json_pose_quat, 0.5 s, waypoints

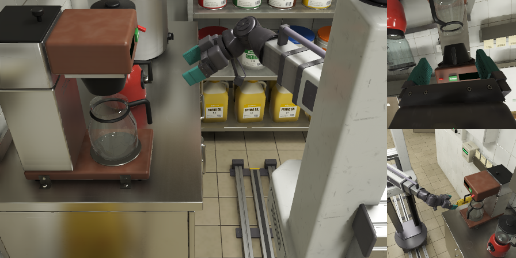R 500 377 338, 1 84 -55, -100 1 0, 94. Camera -486 386 930, 77 -1 -63, -2 -100 0
{"arm": {"position": [0.500, 0.377, 0.338], "rotation": [0.337, -0.620, 0.625, 0.334], "gripper": 0.094}}

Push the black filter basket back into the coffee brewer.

{"done": true}
